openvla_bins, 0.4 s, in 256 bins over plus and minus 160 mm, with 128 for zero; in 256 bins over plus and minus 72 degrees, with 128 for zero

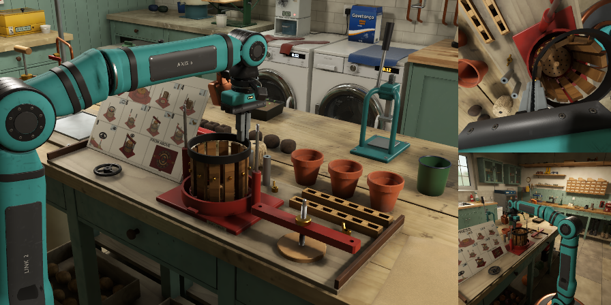R 35 -43 1326, -2 92 38, -77 23 -59, 3. Camera 660, 0 -92 -39

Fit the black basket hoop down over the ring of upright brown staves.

128 133 130 128 128 128 0
